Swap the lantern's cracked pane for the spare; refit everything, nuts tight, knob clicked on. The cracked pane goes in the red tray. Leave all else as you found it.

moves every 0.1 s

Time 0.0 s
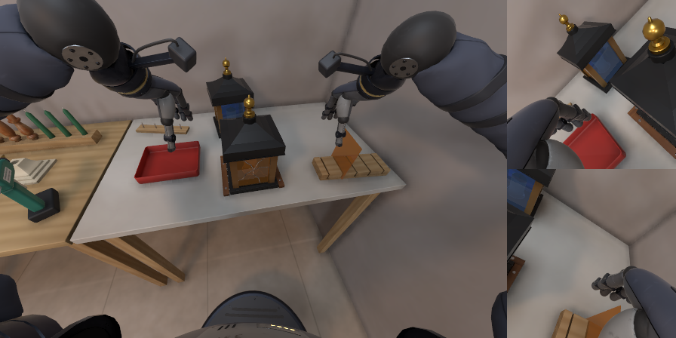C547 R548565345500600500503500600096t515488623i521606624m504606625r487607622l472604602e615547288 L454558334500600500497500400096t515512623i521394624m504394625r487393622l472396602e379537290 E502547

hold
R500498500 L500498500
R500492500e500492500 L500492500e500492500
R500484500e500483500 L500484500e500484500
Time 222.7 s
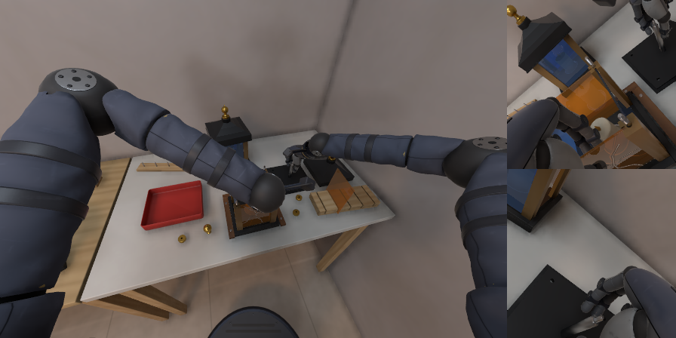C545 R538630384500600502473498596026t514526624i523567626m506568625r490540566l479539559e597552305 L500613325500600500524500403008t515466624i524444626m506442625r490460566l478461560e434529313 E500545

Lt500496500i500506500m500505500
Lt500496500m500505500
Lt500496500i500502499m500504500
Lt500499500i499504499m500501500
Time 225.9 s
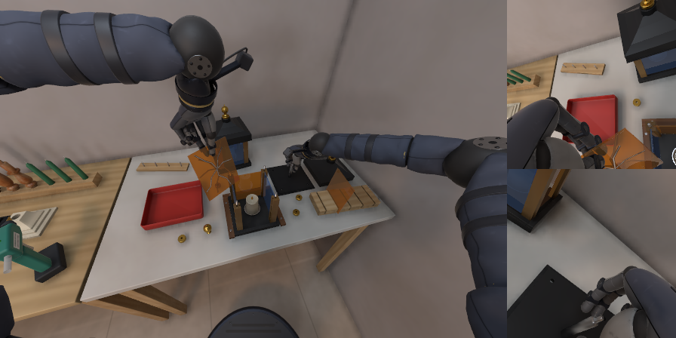C545 R538630384500600502473498596026t514526624i523567626m506568625r490540566l479539559e597552305 L467567334520597485574475437000t515460624i524449626m506449625r490458556l478458551e401514295 E500545

L446503514493472491500
L449507513495473491500e467515483
L454515511496475492500e470516483
L458521510497477492500e473519485
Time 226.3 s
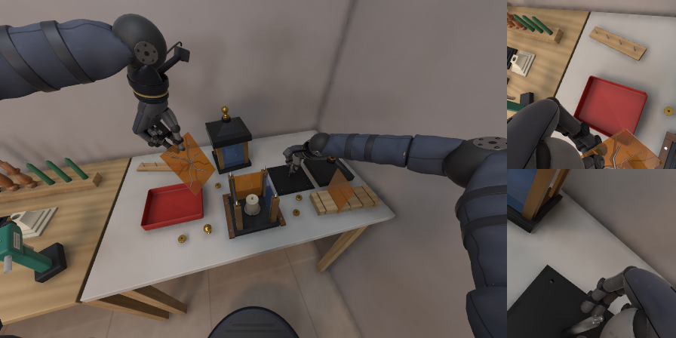C545 R538630384500600502473498596026t514526624i523567626m506568625r490540566l479539559e597552305 L448569339536592487587461469000t515460624i524449626m506449625r490458556l478458551e387521288 E500545

L463531508498480493500
L466537508499482493500
L469543507500484494500
L471545507500484494500
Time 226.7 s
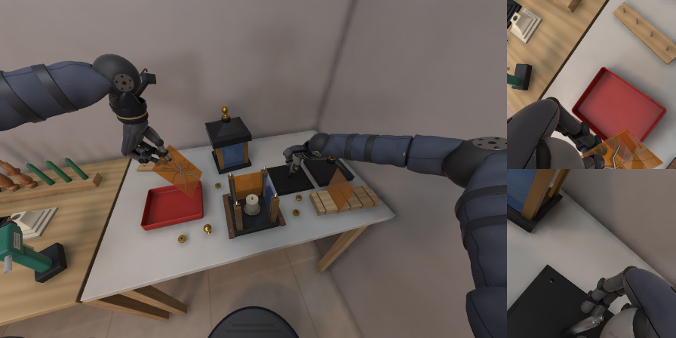C545 R538630384500600502473498596026t514526624i523567626m506568625r490540566l479539559e597552305 L431585344550587498587450498000t515460624i524449626m506449625r490458556l478458551e377532283 E500545

L472546506500485494500
L472545506501485494500e486520487
L476539505501487495500
L482529504501490497500
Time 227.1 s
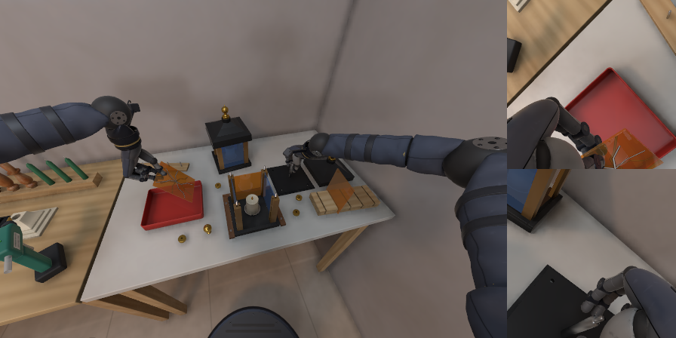C545 R538630384500600502473498596026t514526624i523567626m506568625r490540566l479539559e597552305 L420604347556582510580443516000t515460624i524449626m506449625r490458556l478458551e372541278 E500545

L490516502501495498500
hold
hold
hold
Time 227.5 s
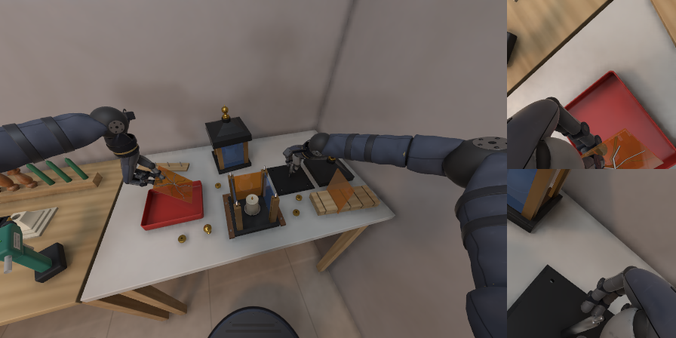C545 R538630384500600502473498596026t514526624i523567626m506568625r490540566l479539559e597552305 L418608347557581513578441519000t515460624i524449626m506449625r490458556l478458551e370543277 E500545

hold
hold
L501499500
hold
hold
